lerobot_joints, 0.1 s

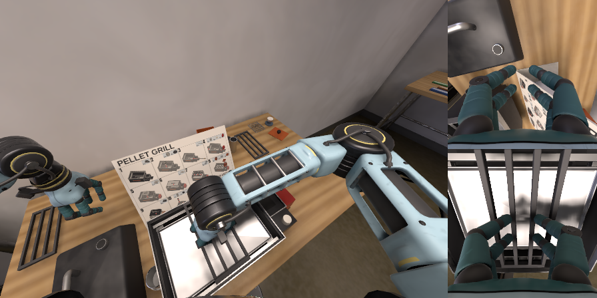R joints 86 12 -95 127 -102 88 -5, 262 31 194, 8 4 -100, 51 -86 1, 33, tips 19 -23 131, 19 26 131, -19 26 131, -19 -24 131. L joints 101 103 -102 131 -93 90 43, 322 390 215, 0 0 -100, 97 25 0, 19, tips 19 18 131, 19 -17 131, -19 -18 131, -19 18 131. Torso joints 723. Base. Head 0 47. Camera 133 2 663, 68 0 -73, 0 -100 0
{"right_j1.pos": 86.0, "right_j2.pos": 12.1, "right_j3.pos": -95.1, "right_j4.pos": 126.7, "right_j5.pos": -102.1, "right_j6.pos": 87.8, "right_j7.pos": -5.5, "right_grip.pos": 29, "right_thumb_x.pos": 18.7, "right_thumb_y.pos": -23.4, "right_thumb_z.pos": 130.6, "right_index_x.pos": 18.6, "right_index_y.pos": 25.6, "right_index_z.pos": 130.7, "right_middle_x.pos": -18.6, "right_middle_y.pos": 25.5, "right_middle_z.pos": 130.7, "right_ring_x.pos": -18.6, "right_ring_y.pos": -23.6, "right_ring_z.pos": 130.9, "left_j1.pos": 100.6, "left_j2.pos": 102.5, "left_j3.pos": -102.5, "left_j4.pos": 131.0, "left_j5.pos": -93.2, "left_j6.pos": 90.0, "left_j7.pos": 43.4, "left_grip.pos": 17, "left_thumb_x.pos": 18.6, "left_thumb_y.pos": 17.6, "left_thumb_z.pos": 130.9, "left_index_x.pos": 18.6, "left_index_y.pos": -17.4, "left_index_z.pos": 130.9, "left_middle_x.pos": -18.6, "left_middle_y.pos": -17.5, "left_middle_z.pos": 131.3, "left_ring_x.pos": -18.6, "left_ring_y.pos": 17.7, "left_ring_z.pos": 131.2, "t1.pos": 722.9, "forward.pos": 0.0, "left.pos": 0.0, "turn_left.pos": 0.0, "pan.pos": 0.0, "tilt.pos": 47.0}

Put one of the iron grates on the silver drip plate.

{"right_j1.pos": 85.6, "right_j2.pos": 12.3, "right_j3.pos": -95.8, "right_j4.pos": 127.3, "right_j5.pos": -103.0, "right_j6.pos": 87.5, "right_j7.pos": -4.9, "right_grip.pos": 16, "right_thumb_x.pos": 18.6, "right_thumb_y.pos": -2.8, "right_thumb_z.pos": 122.8, "right_index_x.pos": 18.6, "right_index_y.pos": -6.6, "right_index_z.pos": 116.8, "right_middle_x.pos": -18.6, "right_middle_y.pos": -6.7, "right_middle_z.pos": 116.8, "right_ring_x.pos": -18.6, "right_ring_y.pos": 7.1, "right_ring_z.pos": 117.0, "left_j1.pos": 100.6, "left_j2.pos": 102.6, "left_j3.pos": -102.5, "left_j4.pos": 131.1, "left_j5.pos": -93.3, "left_j6.pos": 90.0, "left_j7.pos": 43.4, "left_grip.pos": 17, "left_thumb_x.pos": 18.6, "left_thumb_y.pos": 18.2, "left_thumb_z.pos": 131.2, "left_index_x.pos": 18.6, "left_index_y.pos": -17.2, "left_index_z.pos": 131.5, "left_middle_x.pos": -18.6, "left_middle_y.pos": -17.3, "left_middle_z.pos": 131.3, "left_ring_x.pos": -18.6, "left_ring_y.pos": 18.5, "left_ring_z.pos": 131.2, "t1.pos": 723.2, "forward.pos": 0.0, "left.pos": -0.1, "turn_left.pos": 0.0, "pan.pos": 0.0, "tilt.pos": 47.0}
